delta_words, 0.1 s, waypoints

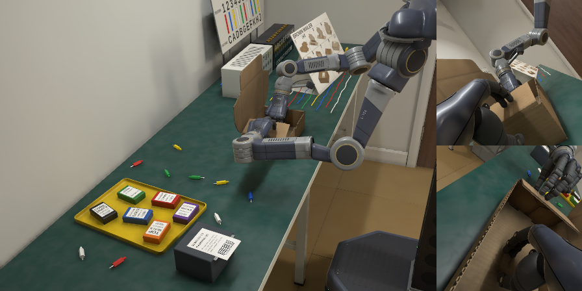R 195 838 1549, 4 100 7, -44 8 -89, 33, tips 15 23 124, 24 70 126, 6 71 126, -10 40 66, -21 39 60. L 137 776 1399, 26 73 64, -26 69 -68, 56, tips 15 -12 124, 24 -84 125, 6 -81 125, -10 -40 66, -22 -39 60. Base. Camera 858, -3 50 87, 100 5 0

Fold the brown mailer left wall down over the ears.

R right 2 down 10 away 1 tipaway 1 tipright 1 open 6t500500499i501511502m501500500r500500500l500500500 L right 5 away 14 tipnear 7 cw 1 tipleft 2 close 1t500500500i500502500m500499500r500500498l500500500 B500499500
